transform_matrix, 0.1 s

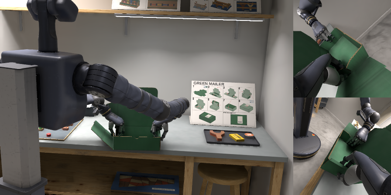R 593 -237 898, 0 6 -100, -36 93 5, 9, tips 15 32 124, 24 55 124, 1 57 124, -10 44 56, -22 42 51. L 532 -13 883, 9 4 -100, -33 94 1, 1, tips 17 -36 124, 25 -54 126, 6 -51 124, -10 -43 55, -22 -42 51. Base. Camera -881 -864 1504, 88 42 -23, 44 -90 3
right matrix: -0.933 -0.361 0.002 0.593 -0.360 0.931 0.058 -0.237 -0.023 0.053 -0.998 0.898; gripper: 0.009; thumb: 0.015 0.032 0.124; index: 0.024 0.055 0.124; middle: 0.001 0.057 0.124; ring: -0.010 0.044 0.056; little: -0.022 0.042 0.051
left matrix: -0.940 -0.331 0.086 0.532 -0.329 0.943 0.038 -0.013 -0.094 0.008 -0.996 0.883; gripper: 0.001; thumb: 0.017 -0.036 0.124; index: 0.025 -0.054 0.126; middle: 0.006 -0.051 0.124; ring: -0.010 -0.043 0.055; little: -0.022 -0.042 0.051
base: 0.000 0.000 0.000

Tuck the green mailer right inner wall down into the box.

right matrix: -0.933 -0.360 0.001 0.592 -0.359 0.931 0.059 -0.238 -0.022 0.055 -0.998 0.916; gripper: 0.025; thumb: 0.015 0.025 0.124; index: 0.024 0.065 0.125; middle: 0.002 0.068 0.125; ring: -0.010 0.042 0.059; little: -0.021 0.040 0.053
left matrix: -0.940 -0.331 0.085 0.532 -0.329 0.943 0.037 -0.012 -0.093 0.007 -0.996 0.885; gripper: 0.003; thumb: 0.016 -0.035 0.125; index: 0.025 -0.057 0.126; middle: 0.006 -0.054 0.124; little: -0.021 -0.042 0.051
